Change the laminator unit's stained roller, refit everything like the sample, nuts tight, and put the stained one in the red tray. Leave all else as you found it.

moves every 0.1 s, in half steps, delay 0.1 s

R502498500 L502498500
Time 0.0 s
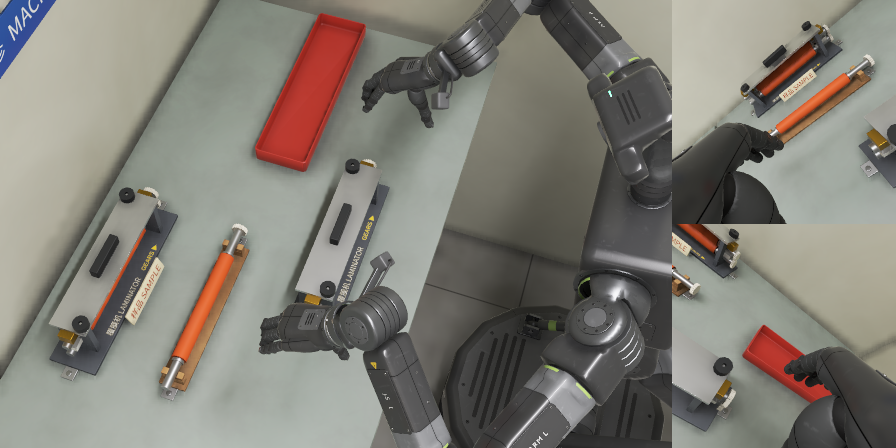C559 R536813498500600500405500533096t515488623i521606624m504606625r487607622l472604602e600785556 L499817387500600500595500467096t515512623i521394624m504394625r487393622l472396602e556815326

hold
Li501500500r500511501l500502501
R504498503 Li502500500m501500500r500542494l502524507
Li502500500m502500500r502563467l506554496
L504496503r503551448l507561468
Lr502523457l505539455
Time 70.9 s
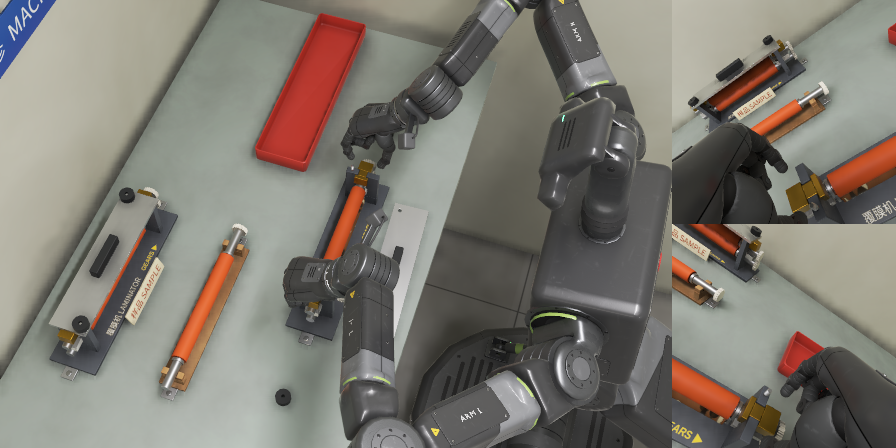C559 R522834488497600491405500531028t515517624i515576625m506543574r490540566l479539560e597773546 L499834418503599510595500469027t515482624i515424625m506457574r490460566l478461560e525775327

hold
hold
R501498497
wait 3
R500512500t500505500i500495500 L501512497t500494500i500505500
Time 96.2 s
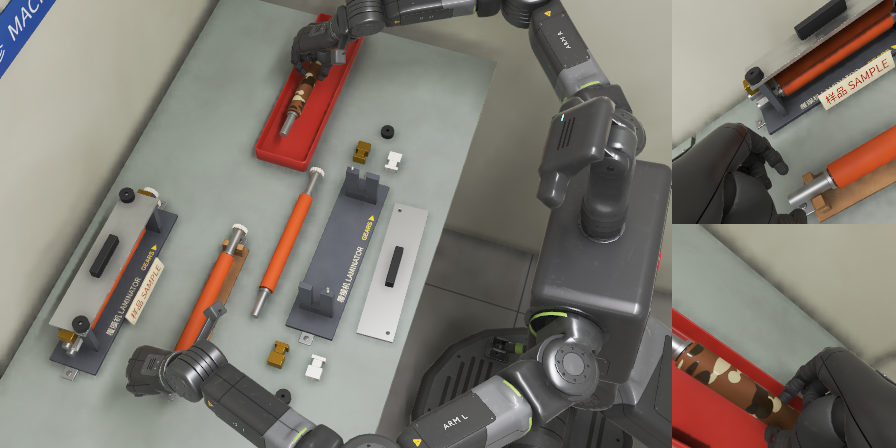C559 R495846551500600500405500531012t515528624i515565625m506545562r490542556l478541551e597789551 L438848384504599510595499469024t515480624i515427625m506457574r490460566l479461559e522788325

R503506497502498499500
R503518497e493502498
R504528499502500499500e493504498
R502530499502500499500e493508498
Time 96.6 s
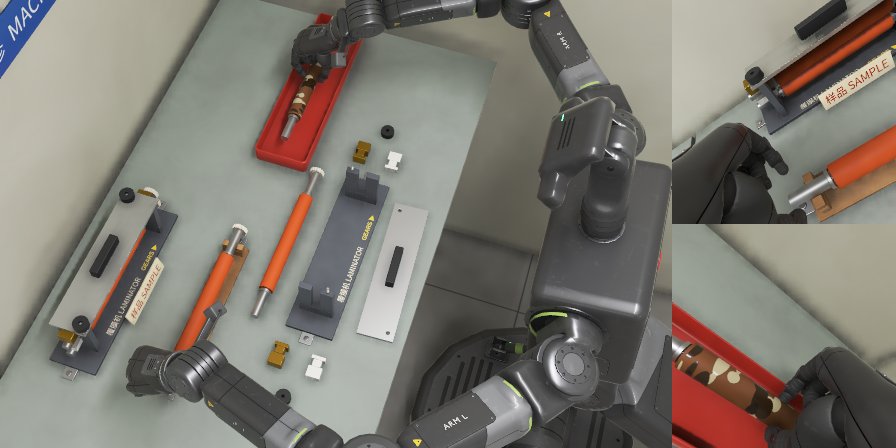C559 R495849551501600501405500530012t515528624i515565625m506545562r490542556l478541551e596790550 L438848384504599510595499469024t515480624i515427625m506457574r490460566l479461559e522788325

R504528499e491510499
R504524499
R502516499
R502510499
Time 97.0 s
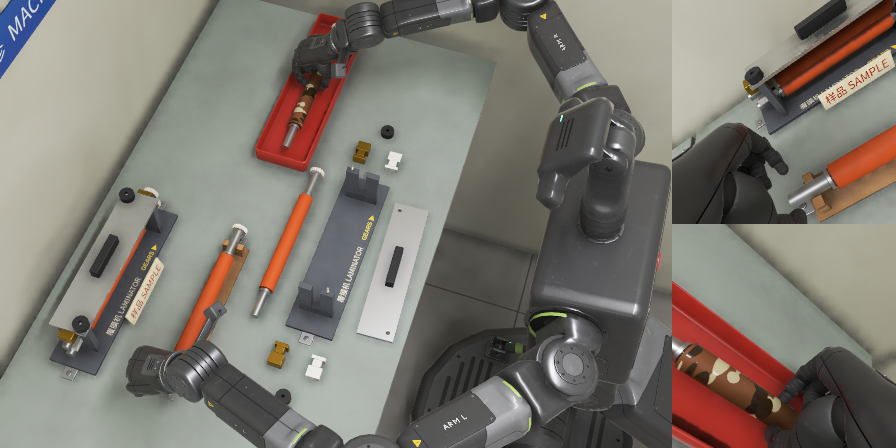C559 R495855551501600502405500530012t515528624i515565625m506545562r490542556l478541551e595791550 L438848384504599510595499469024t515480624i515427625m506457574r490460566l479461559e522789325

R502504499
R502502499
hold
hold
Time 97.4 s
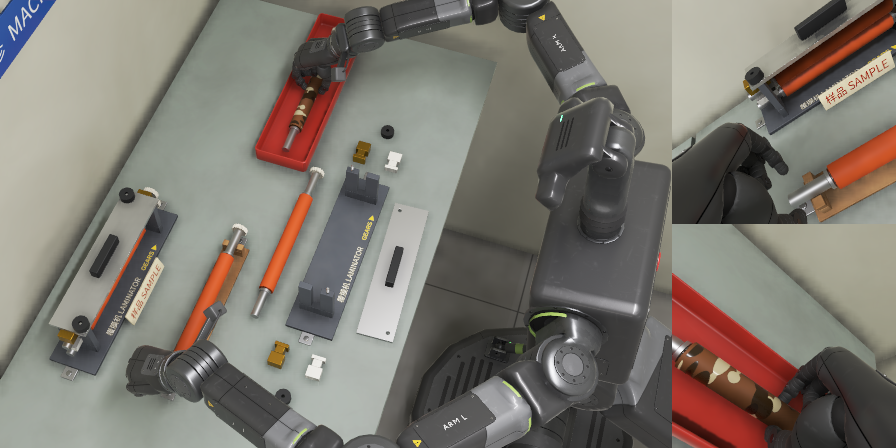C559 R495858551501600502405500530012t515528624i515565625m506545562r490542556l478541551e595792550 L438848384504599510595499469024t515480624i515427625m506457574r490460566l479461559e522788325

hold
R502498499t501516495i503485495r500501499 Lt500498500i500502500
Rt500506499i501495499r500501500 L502498499t500497500i500503500
Rt500499500i500501500r500499500 Lt500492499i501507499m500500498r500500498l500499499
R502496499t500499500r500499500 L502496499t499500500i500501500m500499500r499500500l500500501
R502494499t500498500i500502500 L502494499t500496499i500505499m500500499l501500500
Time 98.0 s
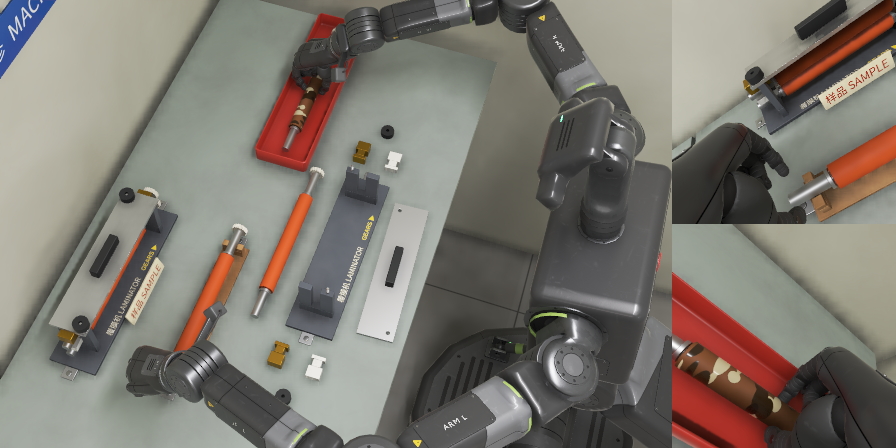C559 R495858551501600502405500530014t515527624i515566625m506545562r490542556l478541551e595792550 L438848384504599510595499469019t515477624i516430625m506457574r490460565l479461559e522788325

R502488499t500498500i500502500 L502492499t500502501i499498501m500500501r500500501
R503464497t500495500i500506500m500499502r500500502l500499501
R503438495t500495500i500506500m500499506r500499504l501498503
R496416482m500500507r500501505l501498505
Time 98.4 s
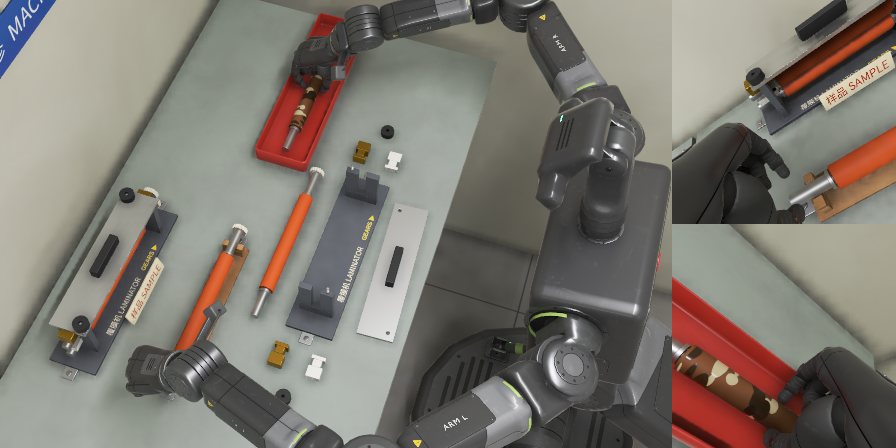C559 R495855551501600502405500530018t515524624i515569625m506545563r490541556l478541551e596791550 L438848384504599510595499469018t515476624i515430626m506457574r490460566l479461559e522788325

R489406466498500501500m500500506r500499506
R480414439m500500506
R474432420498500501500r500498503l500500502e465460476
R468456403496500501500r500500502
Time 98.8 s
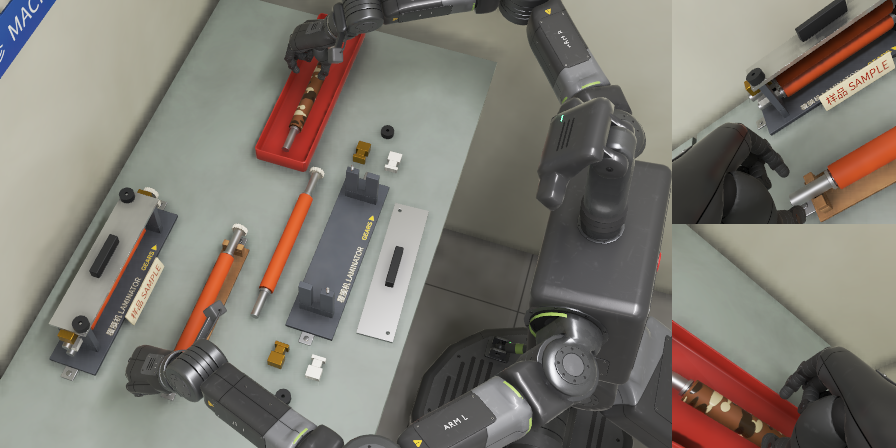C559 R493838544500600501405500530024t514520624i515573625m506544571r490540563l479539556e594785549 L438847384504599510595499469019t515477625i515429626m506457574r490460566l479461559e522788325

R466472397496500501500m500500501r500500502l500500502
R465488394496500501500
R465498394496500501500m500500501l500500502
R465506394494500502500
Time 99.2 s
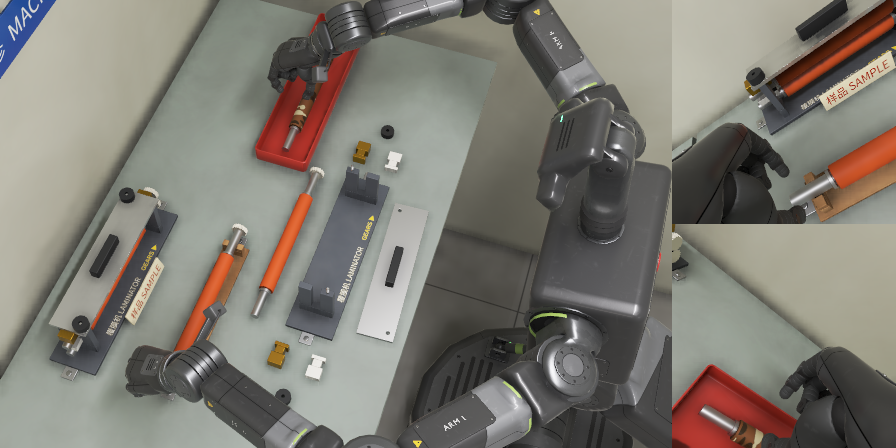C559 R486831524500600499405500530024t514520624i515574625m506544573r490540566l478539558e585780543 L438848384504599510595499469019t515477625i515429626m506457574r490460566l479461559e522788325

R466510396e440494452
R466514397496502501500e441494448
R466518397494502502500l501500500e439500444
R464524398
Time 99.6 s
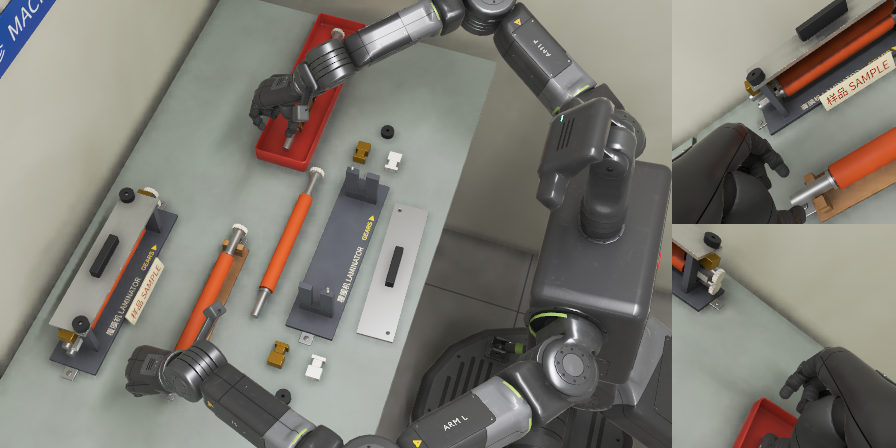C559 R478834502499600496405500531024t514520624i515574625m506544574r490540566l478539560e573778533 L438847384504599510595500469019t515477625i515429626m506457574r490460566l479461559e522788325

R464524398497500503500 L503498501
R466528397497500503500
R467528399495500504500
R467530401 L503496501501500502500
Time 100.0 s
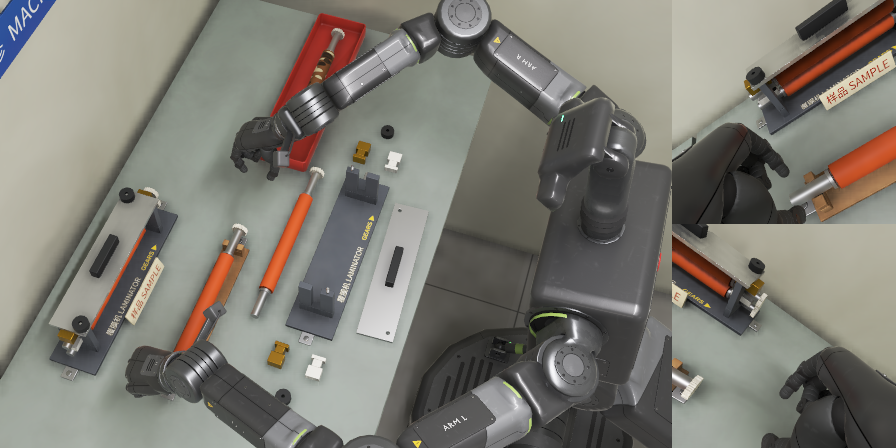C559 R470839480498600493405500531024t514520624i515574625m506544574r490540566l479539560e561780521 L438848384504599510595499469019t515477625i515429626m506457574r490460566l479461559e522788325

R469532405496500501500
R475528418
R482520440
R491510467
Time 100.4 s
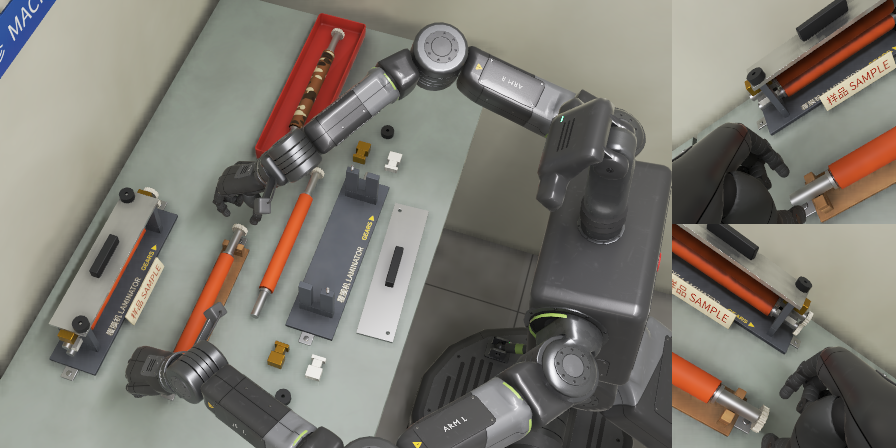C559 R463846461497600491405500531024t515520624i515574625m506544574r490540566l479539560e551785506 L438848384503599510595500469019t515477625i515429626m506457574r490460566l479461559e522788325

hold
hold
hold
hold
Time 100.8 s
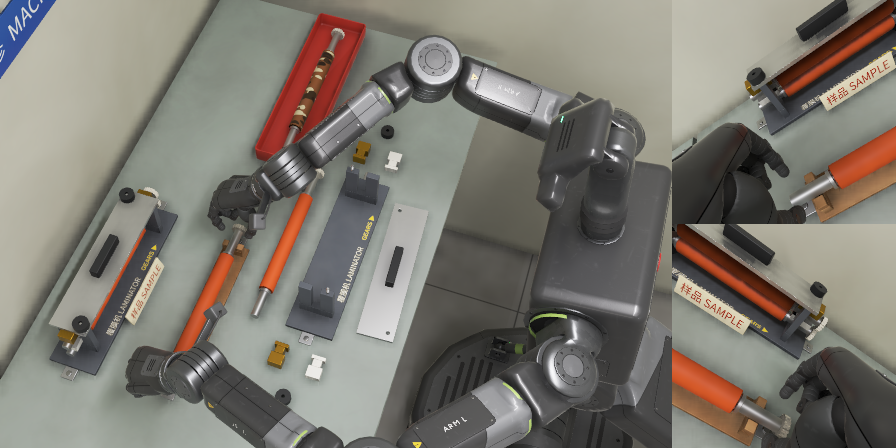C559 R462848456497600491405500531024t515520624i515574625m506544574r490540566l479539560e550786502 L438848384503599510595500469019t515477625i515429626m506457574r490460566l479461559e522788325

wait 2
R503498503
hold
R503498503
hold
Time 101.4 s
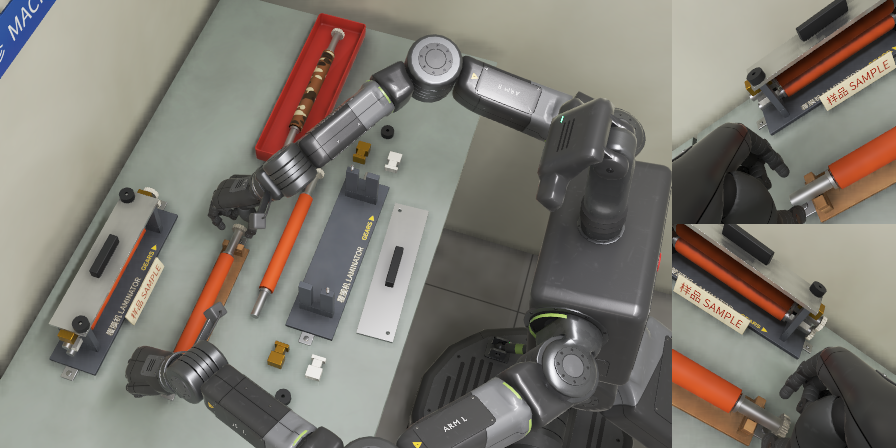C559 R462848457497600491405500531024t515520624i515574625m506544574r490540566l479539560e550786502 L438848384503599510595500469019t515477625i515429626m506457574r490460566l479461559e522788325

hold
R501512504t501505500i500495500 L503510503t500494500i500507500
R502524506498500501500 L503524503
R501528504t501505500 L503528503t500494500i500507500
R503522501t500504500i500495500 L503520501t500495500i501507500
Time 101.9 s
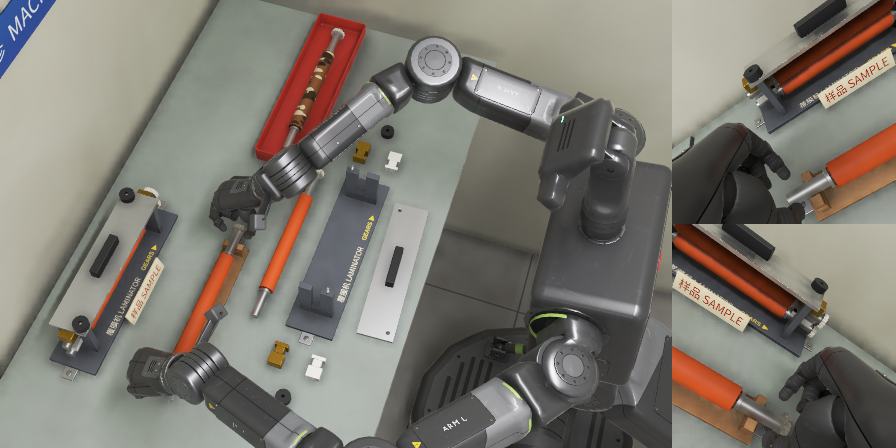C559 R462850457497599490405500531019t515523624i515570625m507544574r490540566l479539560e549788503 L438850384503599510595500469013t515473625i515434626m506457574r490460566l479461559e522789325

R503512501t500504500 L503512501t500496500i501507500
R504506501t500504500i500495500 L503506501t500495500i501507500
R503502501t500504500i500495500 L503500501t500499500i500503499
Rt500504500i500495500 Lt500493498i501508497m500500499
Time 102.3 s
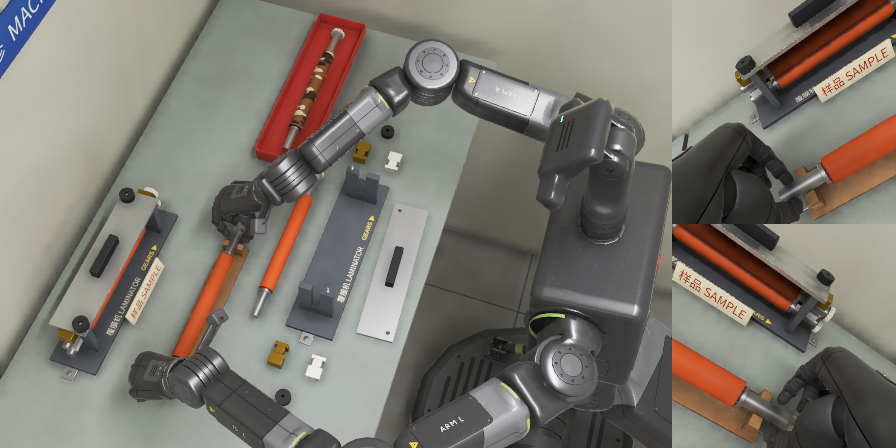C559 R462854457497599490405500531012t515528624i515565625m507544574r490540566l479539560e549790503 L438854384503599510595500469005t515469625i516441626m506457574r490460566l479461559e522791325

Rt499504500i500495500 Lt501487495i502514494m500500497r500500497l500500498
Rt500502500i501495500 L503500501t501482493i503518493
Rt500499500i501495500 Lm500500497r500500497l501500497
Rt500502500i500499500 Lm500500497r500500497
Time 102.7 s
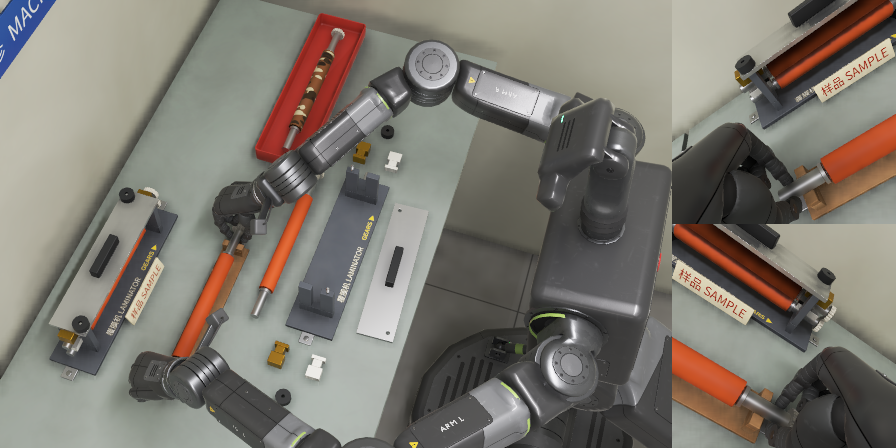C559 R462854457497599490405500531006t515531625i516560626m507544574r490540566l479539560e549790503 L438854384503599510595500469003t515468624i516442625m506456572r490460563l479461558e522791325

Rt501509498i501493498m500500499r500500499l500500499 Lt502483495m500500497l501499498
Rt501516496i502487495m500500497r500500497l500500497 Lm500500497r500500497l500500498
Rt502519494i503483493
R503496501m500500497r500500497l501500497 L503498501m500500497r500499497l500500498
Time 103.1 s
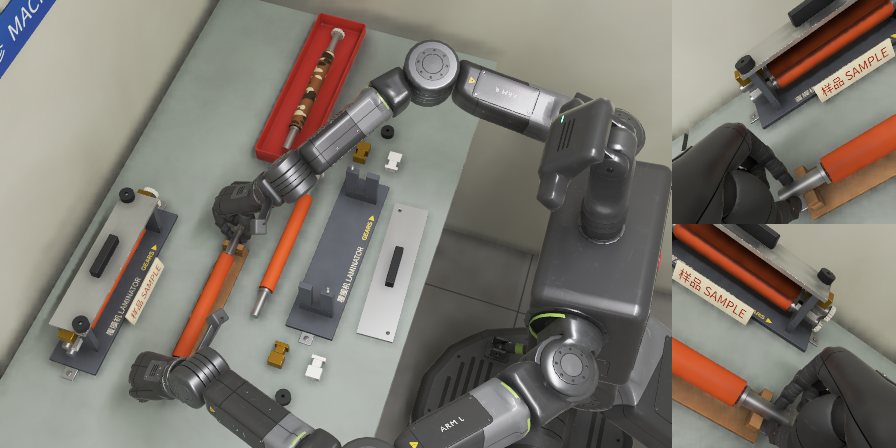C559 R462854457497599490405500531004t515532625i516558626m507544572r490540564l479539558e549790503 L438854384503599510595500469003t515467624i516442625m507456568r490460560l479461555e522791325

R503492501t502519493i503483493m500500497r500500497l501501498 L503494501
R503478501m500500497l501501498 L503480501
R503454501t501518494m500500497r500500497l500500498 L503456501m500500497r499499498l500499498
R510428505 L511426507
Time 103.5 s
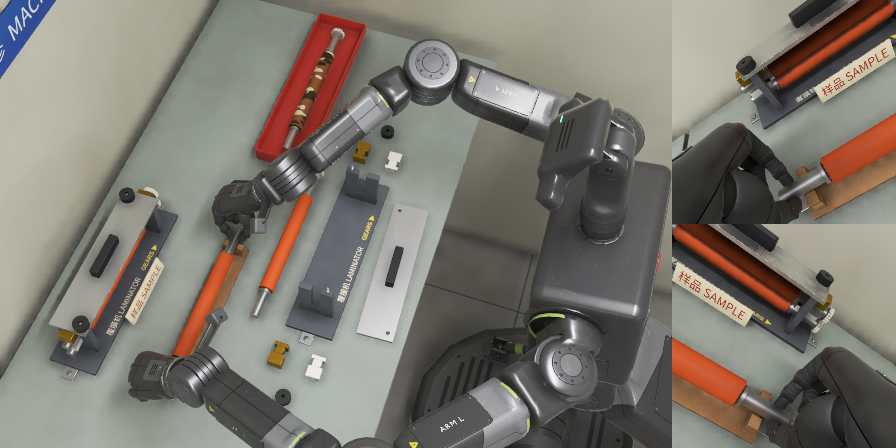C559 R462852457497599490405500531003t515533624i516558626m507544569r490540561l479540555e549789503 L438852384503599510595500469003t515467624i516442625m507456565r490459558l479460553e522790325

R525406513m500500497r500501497l500500498 L526402515e511460494
R545402523e530438534 L545398523m500499499r500498499l500499499
R564408534t502518494m500500497l500501498 L564408534
R579426541 L580426543
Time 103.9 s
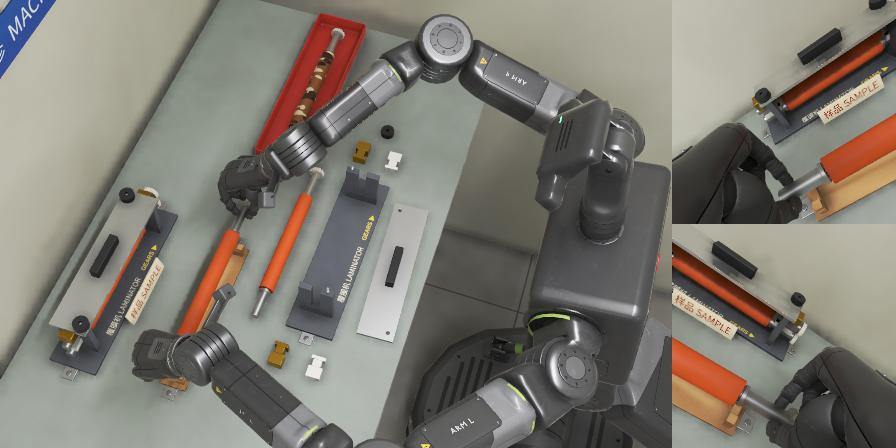C559 R468835460496599490405500531003t515533624i516558626m507544566r490541558l479540553e553780507 L444834387503599510595501469004t515467624i516442625m507455563r490458556l478459551e525783323

R589444546m500501497r499501499l500501499 L588442549
R597458550 L595456551
R600468553 L598468554
R602480555r500501499l500501499 L602480555e511474501
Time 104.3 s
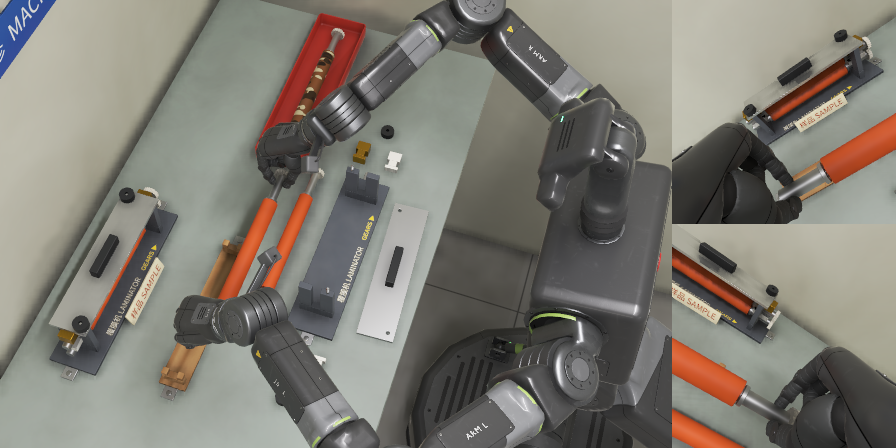C559 R485824470496599490405499531004t515533624i516558626m507545563r490541557l478541551e566770522 L461824397503599510595501469004t515467624i516442625m507455563r490457556l478459551e529778319

R604490554 L602488555
R604502554 L604500554
R602512555e584512563 L603510557
R597528552e584516557 L597524552
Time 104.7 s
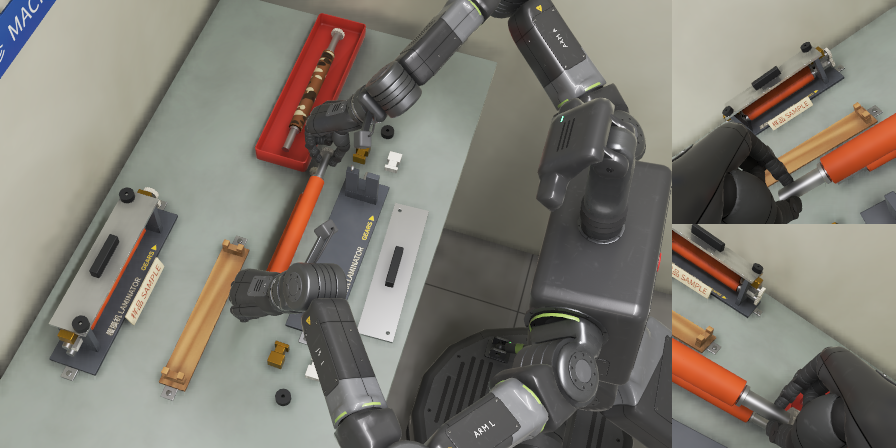C559 R506823481496599490405499531004t515533624i516558626m507545562r490542556l478542551e582769537 L482823407503599510595501469004t515467624i516442625m507455563r490457556l478459551e531774319

R590540548e578528550 L588538549
R568550534 L567548537499500498500
R540552520 L540552520
R517542507 L517538507
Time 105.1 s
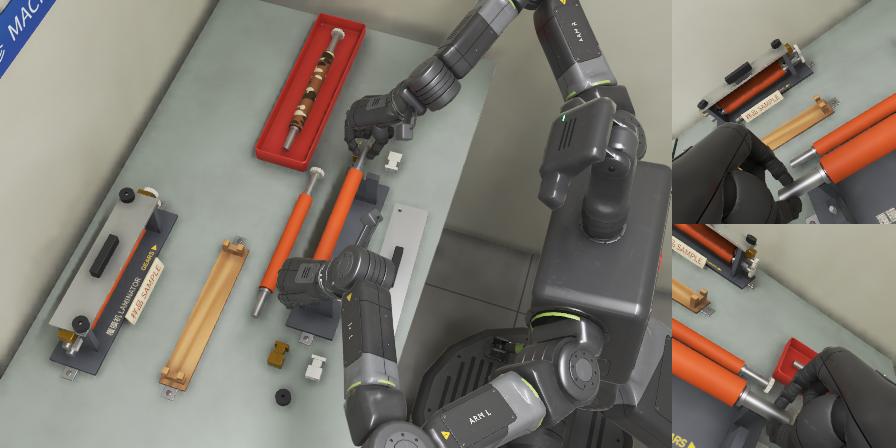C559 R522831490496599490405499531004t515533624i516558626m507545562r490542556l478542551e597774547 L498831416503600510595500469004t515467624i516442625m507455563r490457556l478459551e528772325

L504518501
R501504497
hold
hold
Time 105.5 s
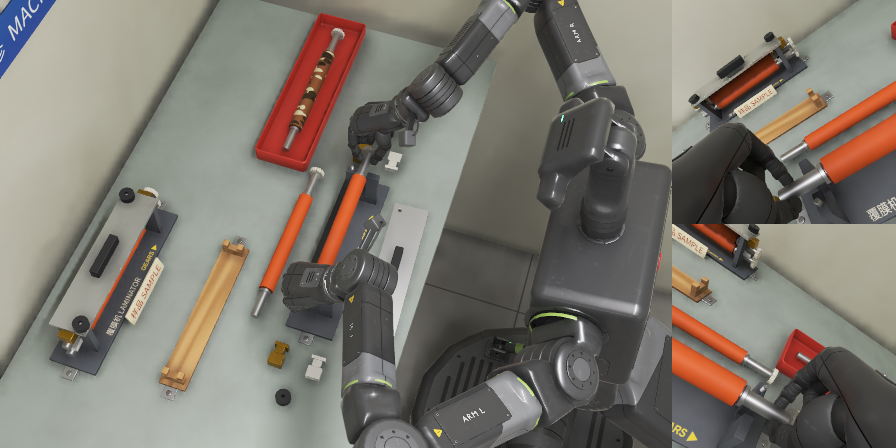C559 R523835490497599490405500531004t515533624i516558626m507545562r490542556l478542551e599777548 L499835417503599510595500469004t515467624i516442625m507455563r490457556l478459551e526773326

R502500499 L502498499
hold
R502500499
R502500499 L502498499
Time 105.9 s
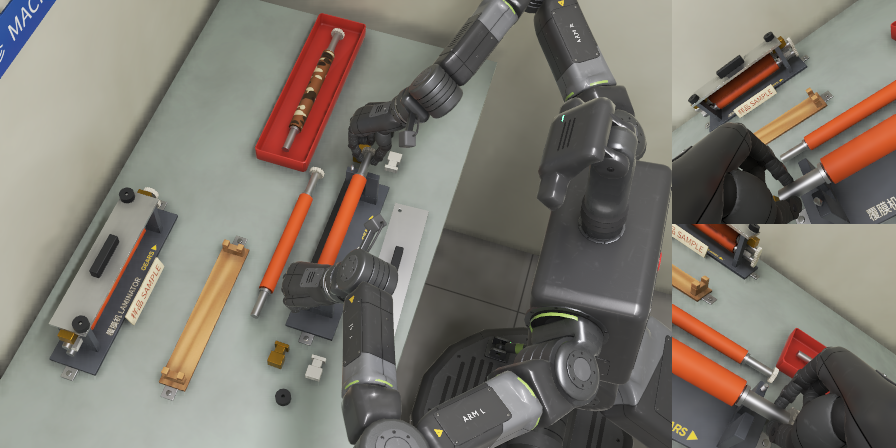C559 R523836490497599490405500531004t515533624i516558626m507545562r490542556l478542551e598778548 L499836417503599510595500469004t515467624i516442625m507455563r490457556l478459551e526773326

R504502499 L502500499
R502502499 L502504499
R502504499 L502506499
R502506499 L502506499
